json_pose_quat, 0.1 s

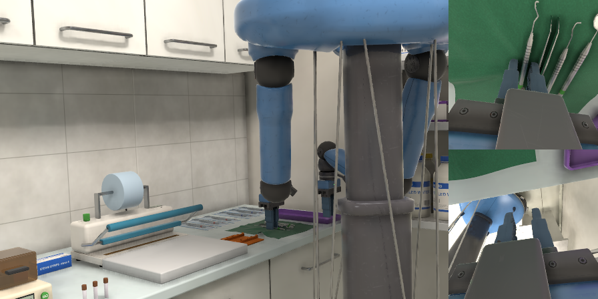R 457 -16 61, 0 0 -100, 74 -67 0, 26. L 506 187 13, 0 1 -100, 72 -69 -1, 18. Base. Camera -1376 399 418, 100 -2 -6, -3 -100 -4
{"right": {"position": [0.457, -0.016, 0.061], "rotation": [0.001, -0.914, -0.406, 0.001], "gripper": 0.026}, "left": {"position": [0.506, 0.187, 0.013], "rotation": [0.003, -0.920, -0.391, -0.001], "gripper": 0.018}, "base": [0.000, 0.000, 0.000]}

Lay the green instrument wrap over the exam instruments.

{"left": {"position": [0.507, 0.187, 0.020]}}
